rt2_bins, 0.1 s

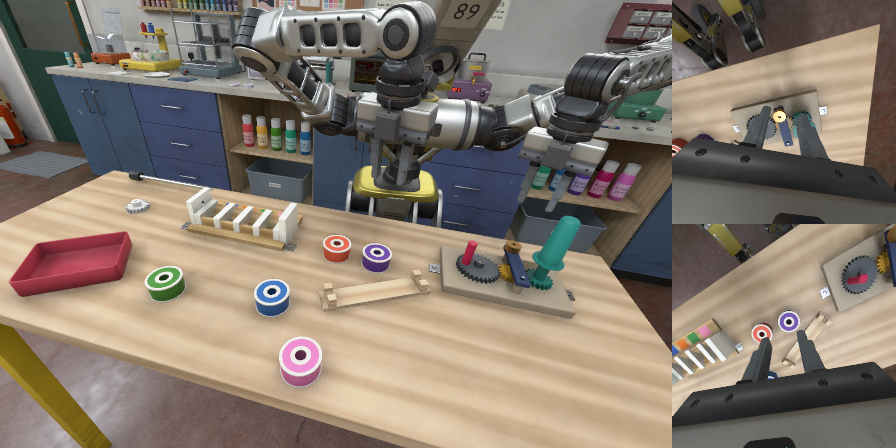R 397 -76 193, -10 4 -99, 38 92 0, 36. L 348 209 147, 0 0 -100, 56 83 0, 38. Base. Camera 890 -120 411, -83 -7 -56, -12 99 5

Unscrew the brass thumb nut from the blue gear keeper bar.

0 129 129 125 130 132 109 171 129 127 126 128 128 97 168 128 128 128
